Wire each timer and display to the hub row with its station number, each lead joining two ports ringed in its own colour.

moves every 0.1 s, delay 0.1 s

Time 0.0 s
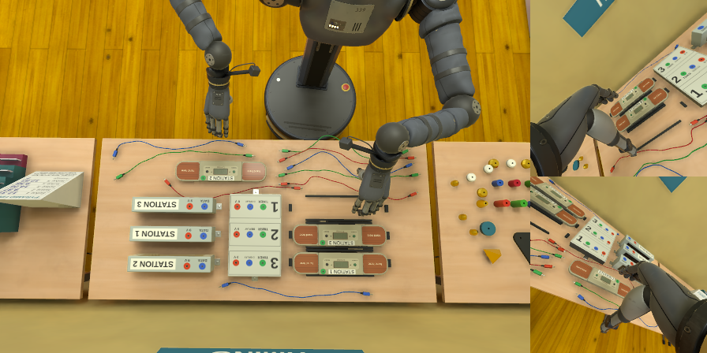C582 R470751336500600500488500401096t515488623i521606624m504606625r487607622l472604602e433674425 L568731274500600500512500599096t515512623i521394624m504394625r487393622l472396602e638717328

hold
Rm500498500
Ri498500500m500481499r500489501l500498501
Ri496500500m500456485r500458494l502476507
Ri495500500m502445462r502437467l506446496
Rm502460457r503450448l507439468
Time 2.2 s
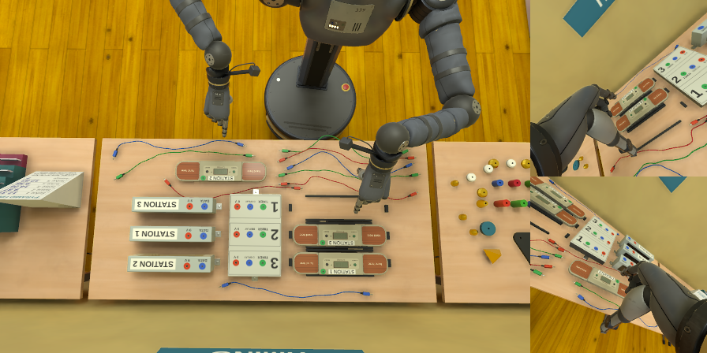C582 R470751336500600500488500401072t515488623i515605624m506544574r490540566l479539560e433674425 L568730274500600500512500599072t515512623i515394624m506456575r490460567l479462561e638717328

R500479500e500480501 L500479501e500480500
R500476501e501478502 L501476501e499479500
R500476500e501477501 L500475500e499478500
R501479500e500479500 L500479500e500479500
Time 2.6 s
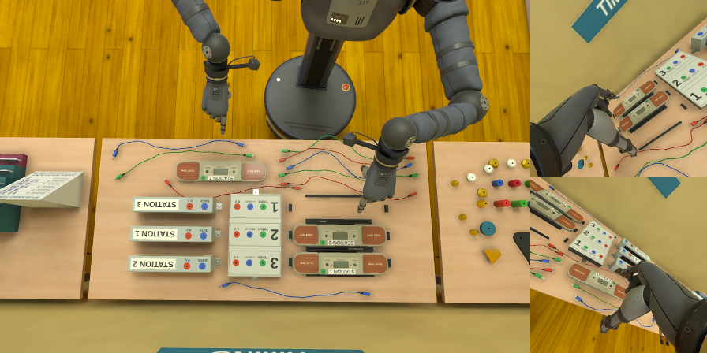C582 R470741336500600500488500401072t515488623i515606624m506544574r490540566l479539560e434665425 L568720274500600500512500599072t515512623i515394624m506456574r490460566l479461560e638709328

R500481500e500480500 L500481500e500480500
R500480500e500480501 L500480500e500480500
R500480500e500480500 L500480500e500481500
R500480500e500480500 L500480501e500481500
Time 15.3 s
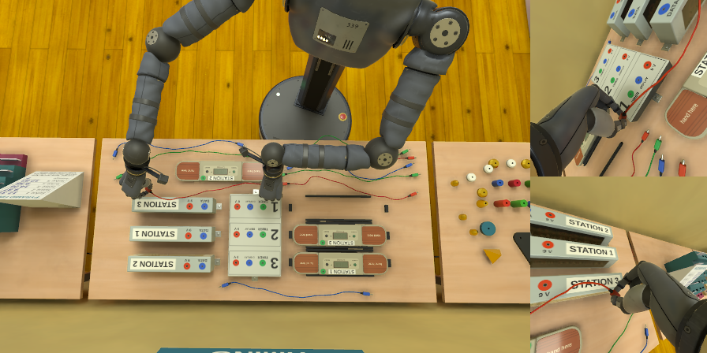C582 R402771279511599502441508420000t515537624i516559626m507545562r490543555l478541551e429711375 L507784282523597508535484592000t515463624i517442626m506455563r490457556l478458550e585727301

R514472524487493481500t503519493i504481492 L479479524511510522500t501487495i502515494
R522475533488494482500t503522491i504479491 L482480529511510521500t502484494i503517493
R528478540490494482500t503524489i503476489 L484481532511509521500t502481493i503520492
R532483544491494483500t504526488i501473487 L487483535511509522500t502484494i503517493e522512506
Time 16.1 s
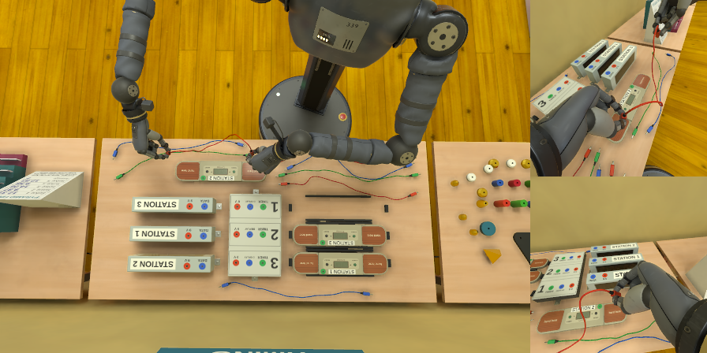C582 R424753310558579478460504409000t512538624i517558625m507545562r490543555l478541551e421699416 L491767311467585540569492572000t514462624i520442626m506455563r490457556l478458550e603736305

R528500535495496490500 L497494531508507516500t507472488i503529485
R520502525497498493500 L498497522506505512500t507475489i504526488
R512502515498499495500 L499499513504503508500t506483494i503517493
R506501507t503521491i503480491 L499500506t505487496i501513495
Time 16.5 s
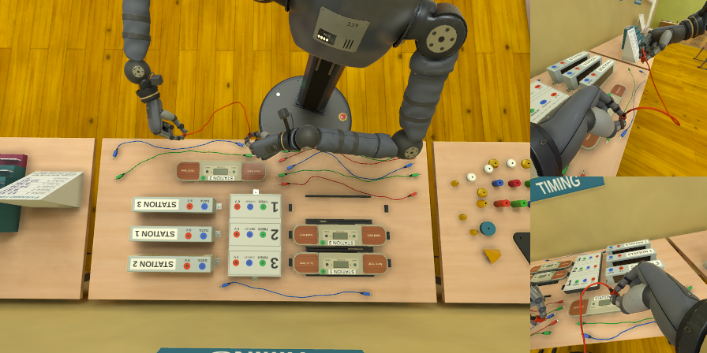C582 R435752323568570476464503407000t517538624i516558625m507545562r490543555l478541551e421684427 L489764324454572552576501565000t514463624i517443626m506455563r490457556l478458550e609741311

Rt502513496i502488496l500501500 L500501502i501514495
Rt501512496 Li502514495
R500500501 L500500500t502486495
hold
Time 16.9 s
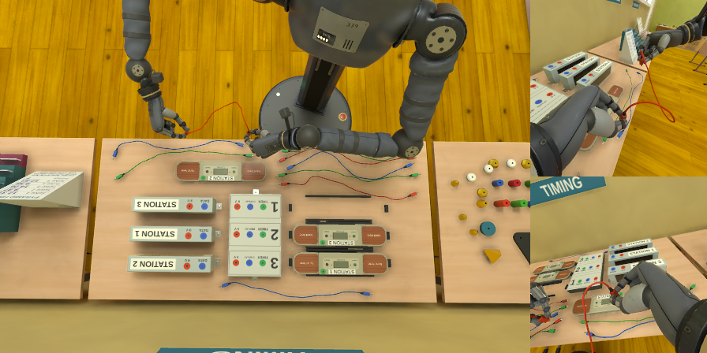C582 R436752324569568476464503407000t517537624i516559625m507545562r490543555l478542551e421682427 L489764325454571553577502564000t517464624i516442626m506455563r490457556l478458550e610742312

hold
hold
hold
hold
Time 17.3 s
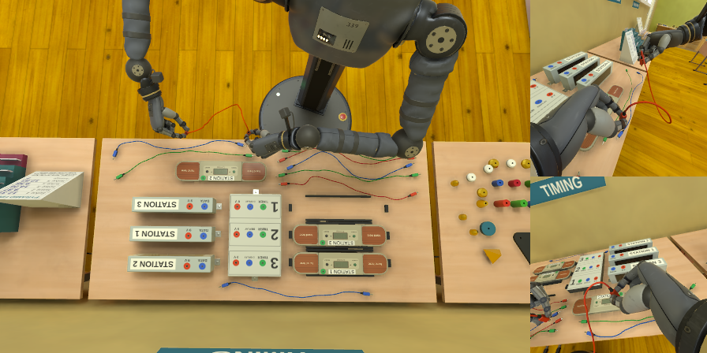C582 R436752324569568476465503407000t517537624i516559625m507545562r490543555l478542551e421682427 L489764325454571553577502564000t517463624i516442626m506455563r490457556l478458550e610742312

B500500499
B502500494
Lt500487496 B505500485
Rt500513495i502486495 B509500475
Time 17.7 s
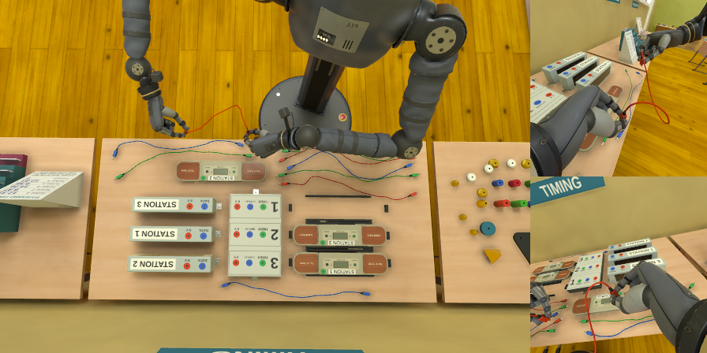C582 R435752325569568475463503407000t517537624i516559625m507545562r490543555l478542551e421682428 L488764325454571554577502563000t517463624i516442626m506455563r490457556l478458550e609742311

B512500466
R499501500 L499501500 B515499457
R499500501 B517499449
B519499443
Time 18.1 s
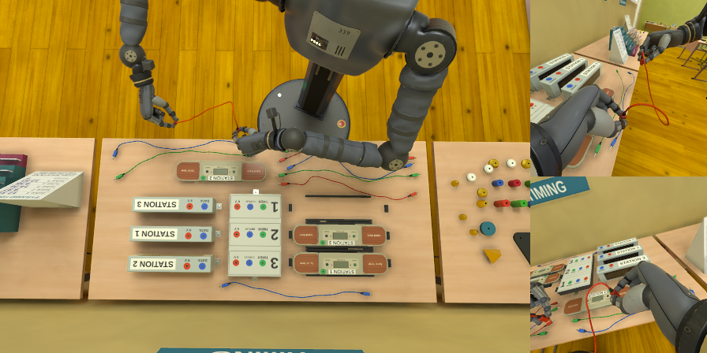C582 R425752334565568467453503412000t516537624i516559625m507545562r490543555l478542551e422682437 L477764329461571559584502554000t516464624i516442626m506455563r490457556l478458550e599742302

B522499438
B524498432
L499500500 B525498427
B526498424
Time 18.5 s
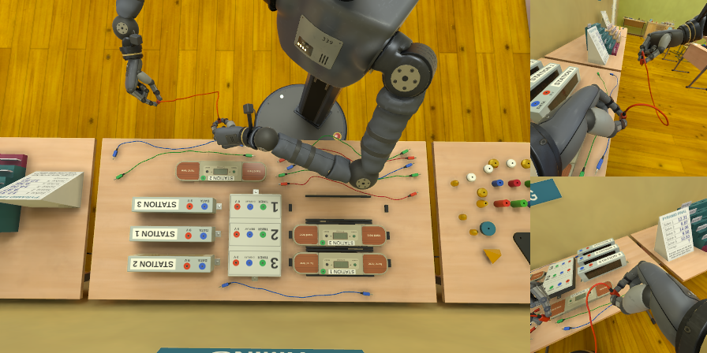C582 R410752354558568455436503423000t516537624i516559625m507545562r490543555l478542551e428681453 L461764337473571565593502536000t516464624i516442626m506455563r490457556l478458550e575742288

R500500502 L500499501500501500500 B527498423
B528498421
L500500500 B528498420
B527498421
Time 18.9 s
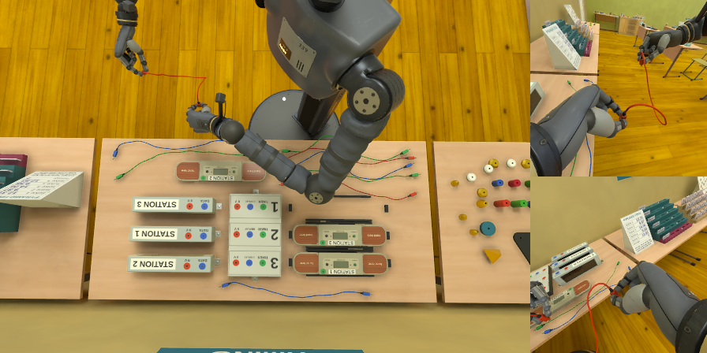C582 R398752380545568443420503440000t516537624i516559625m507545562r490543555l478542551e439681472 L443764352490571570599502512000t516464624i516442626m506455563r490457556l478458550e542742276

B526498423
Rt500512496 B526498427
B525498431
R500500499 B522498437
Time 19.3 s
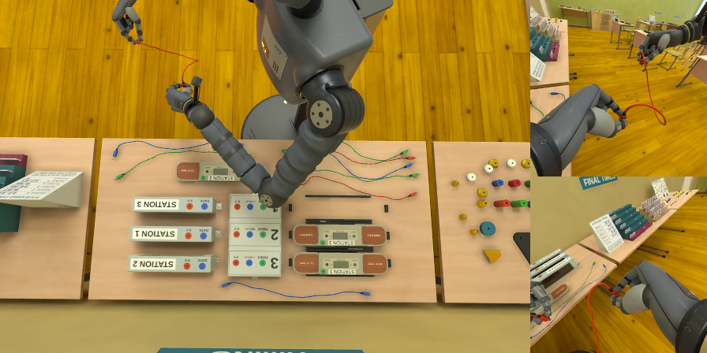C582 R392752408530568434408503461000t516537624i516559625m507545562r490543555l478542551e454681488 L430764370507571570599502489000t516464624i516442626m506455563r490457556l478458550e508742273

B520498443
B518499450
B515499458
R501499499 B512499465
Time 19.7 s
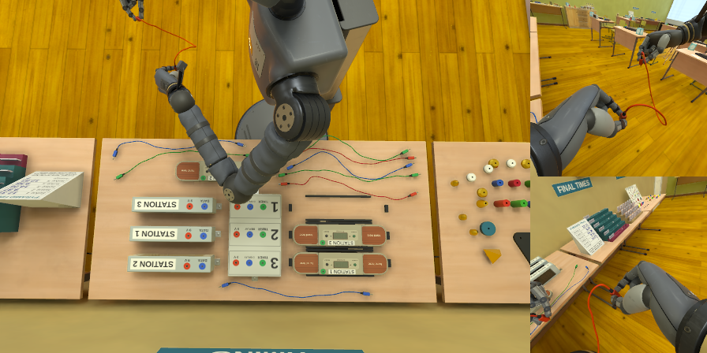C582 R392752428519568429403503477000t515537624i516559625m507545562r490543555l478542551e468681497 L422764385519571568596502472000t516464624i516442626m506455563r490457556l478458550e482742276

B509499473
L501500499500499500500 B506499482
R500500498 L501500498 B503499492
B501499500
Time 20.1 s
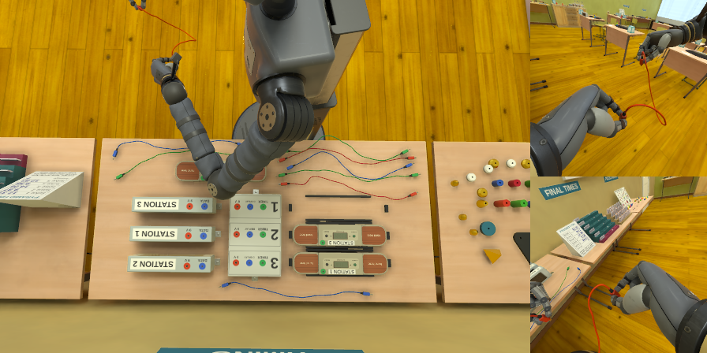C582 R393752437514568428401503484000t515537624i516559625m507545562r490543555l478542551e475681501 L420764391523571567594501466000t516464624i516442626m506455563r490457556l478458550e470742279

R500499499 B501499507
B502499514
B503499522
L499500499 B505499528
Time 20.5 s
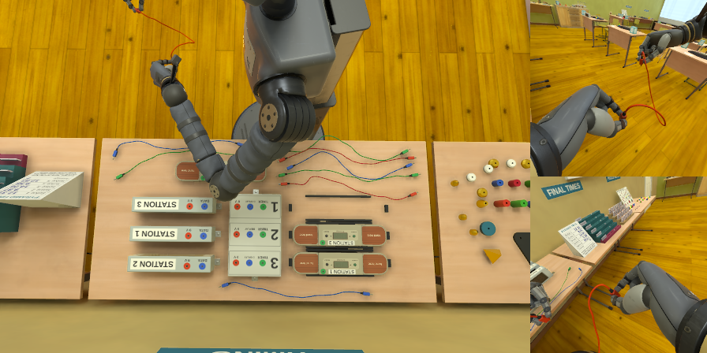C582 R391752433515568429402503481000t515537624i516559625m507545562r490543555l478542551e472682500 L419764388521571567595502468000t516464624i516442626m506455563r490457556l478458550e471742278

R499500499500499500500 B506499535
B507500541
B508500547
L500500499 B509500552
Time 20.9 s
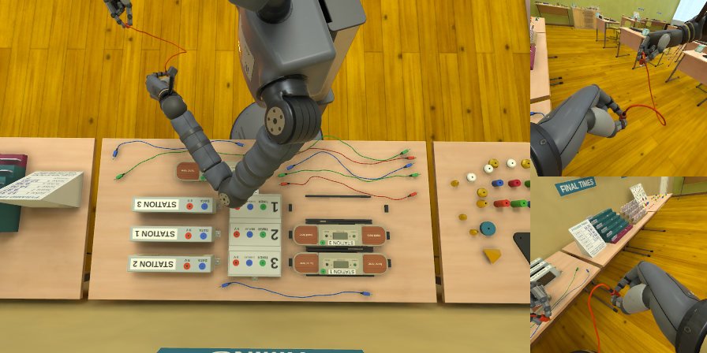C582 R381752417524568431405503470000t515537624i516559625m507545562r490543555l478542551e457683494 L415764376514571569598502479000t516464624i516442626m506455563r490457556l478458550e478742273

R500500498 B509500558
L500500499 B510500563
B511500568
B512500572
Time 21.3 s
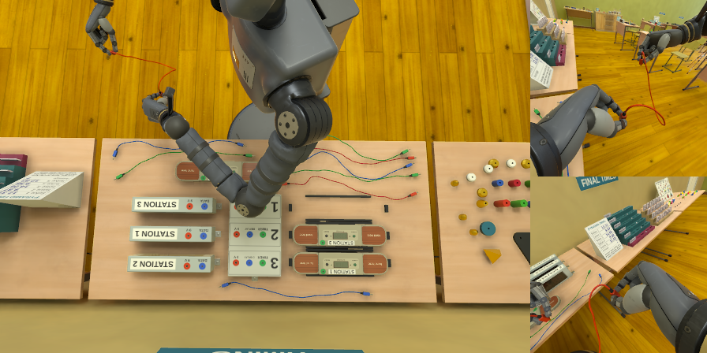C582 R371752391536568436411503454000t515537624i516559625m507545562r490543555l478542551e433683480 L411764357501571571600502496000t516464624i516442626m506455563r490457556l478458550e491742266

B513500576
B514500580
L500500499 B514501584
Lt500486495 B514501586
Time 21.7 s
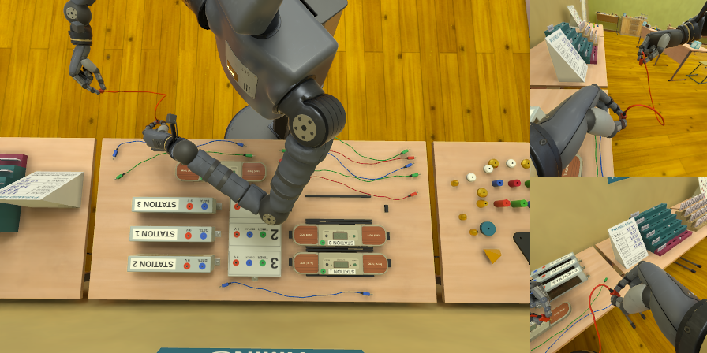C582 R364752355549568446424503435000t515537624i516559625m507545562r490543555l478542551e405683457 L411764331486571569598502519000t516464624i516442626m506455563r490457556l478458550e508742261

R501499499 L501499499 B514501586
B515501587
B515501588
B515501588
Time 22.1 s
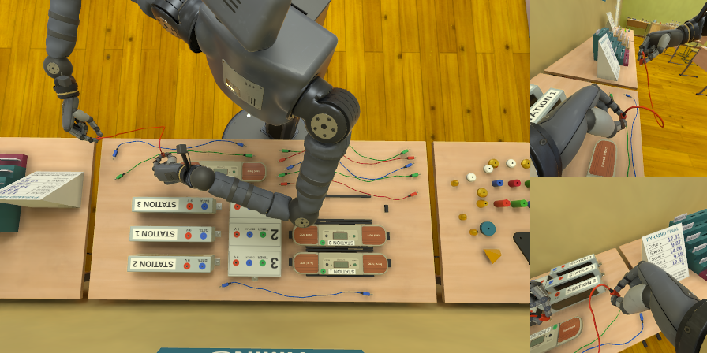C582 R367752315561568460443503418000t515537624i516559625m507545562r490543555l478542551e381683424 L418764302469571563590502543000t514463624i516442626m506455563r490457556l478458550e530742259

B514501587
L501500500 B514501585
B514501583
B514501581
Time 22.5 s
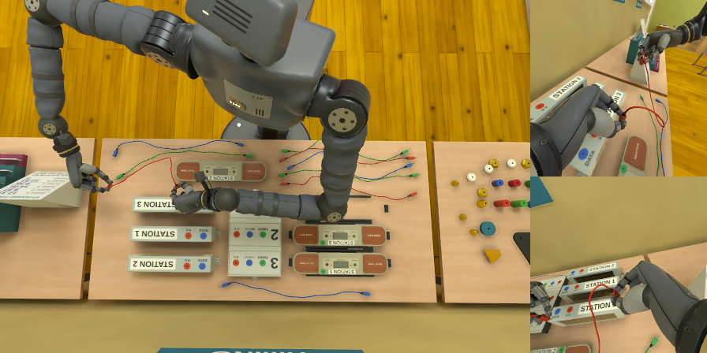C582 R379752276569568477465503406000t515537624i516559625m507545562r490543555l478542551e365683385 L432764277454571553577502564000t514463624i516442626m506455563r490457556l478458550e551742264

B513501578
B513501574
B512501569
B511501565
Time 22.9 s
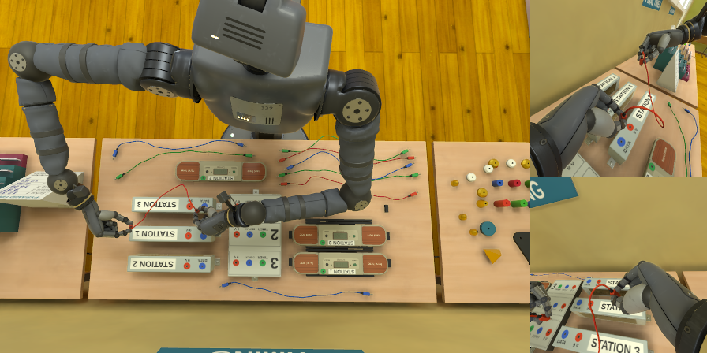C582 R398752245573568493488503401000t515537624i516559625m507545562r490543555l478542551e360683347 L450764258443571542560502580000t514463624i516442626m506455563r490457556l478458550e569742272

B510500560
B509500554
R499500501 L499500501 B508500548
B508500543
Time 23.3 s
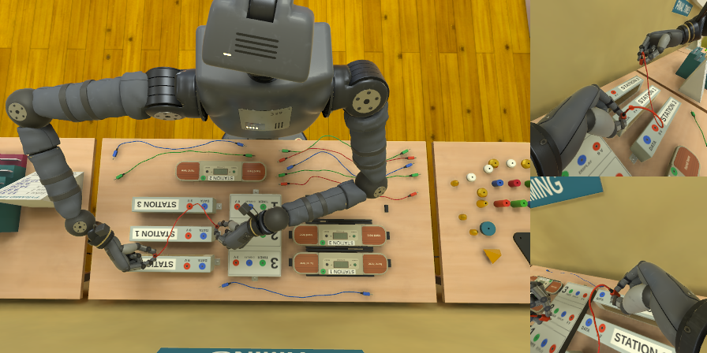C582 R418752224573568506505503400000t515537624i516559625m507545562r490543555l478542551e362683317 L466764246436571531545502589000t514463624i516442626m506455563r490457556l478458550e581742281

B507500536
Lt503487496 B505500530
R500499501 B504500523
R499499502 B503500515
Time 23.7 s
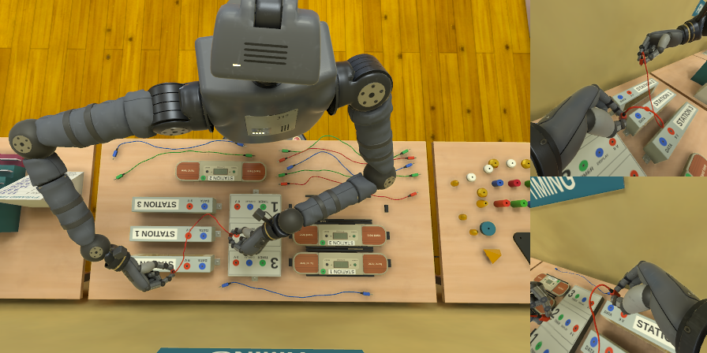C582 R431752214572568513516503401000t515537624i516559625m507545562r490543555l478542551e367683298 L477764241434571524535502594000t515463624i516442626m506455563r490457556l478458550e588742288

L499499501 B502500508
hold
hold
hold
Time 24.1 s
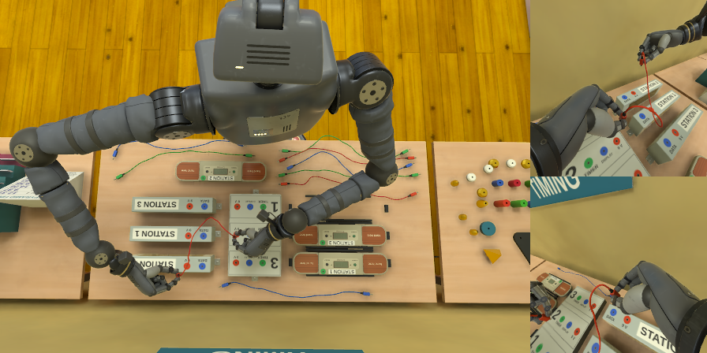C582 R434752212572568515518503402000t515537624i516559625m507545562r490543555l478542551e368682293 L479764239433571522533502594000t515464624i516442626m506455563r490457556l478458550e590742290

hold
hold
R500504500500497500500 L500505500
R499510500500494500500 L499513501
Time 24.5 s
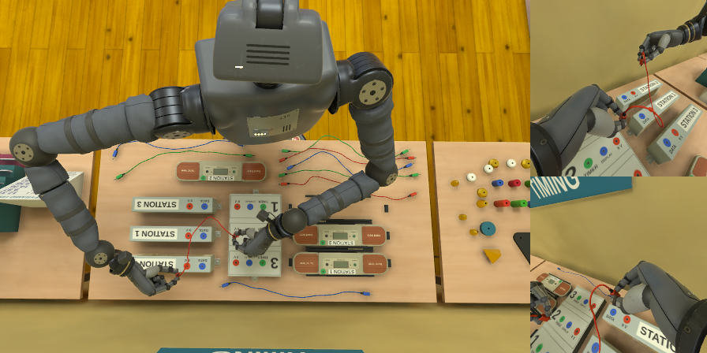C582 R434752212571568515518503402000t515537624i516559625m507545562r490543555l478542551e368682293 L479764240433571522533502594000t515464624i516442626m506455563r490457556l478458550e590742290

R498518499500490500500 L497522501500501500500
R497526499500486500500 L497530501
R497532500500484500500 L497535501
R498535500500484500500 L498537501
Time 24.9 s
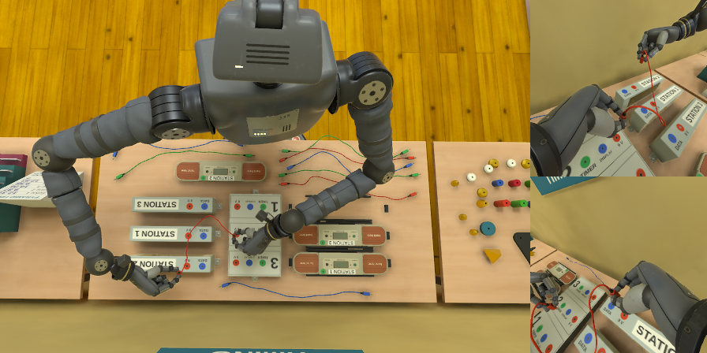C582 R432761212568568527535503406000t515537624i516559625m507545562r490543555l478542551e370697292 L477775240433571523534502594000t515464624i516442626m506455563r490457556l478458550e588744292

R500535500500488500500t502515495i503483494 L499534501
R501534500500493500500t502518493i503480492 L500530500
R501529500500497501500t502521491i504478490 L501525501
R500523501t502519492i504480491 L501520501499501500500
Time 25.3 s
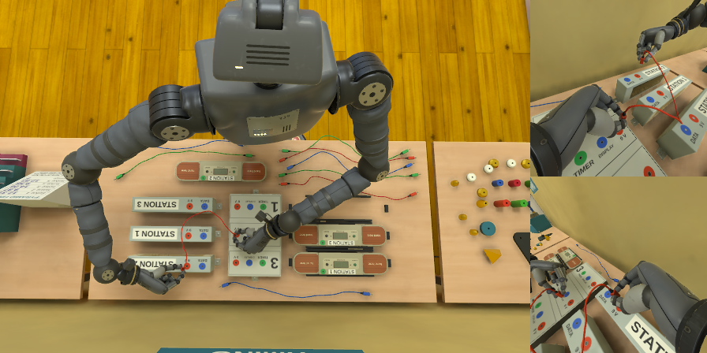C582 R432777213563568538549503413000t515537624i516558625m507545562r490543555l478542551e378714287 L477790240433571523534502594000t515464624i516442626m506455563r490457556l478458550e585747294

R499516501t501512496i502487495 L500514501
R500511500t503512496 L500509500500500500500
L500505500
R500501500t504513496
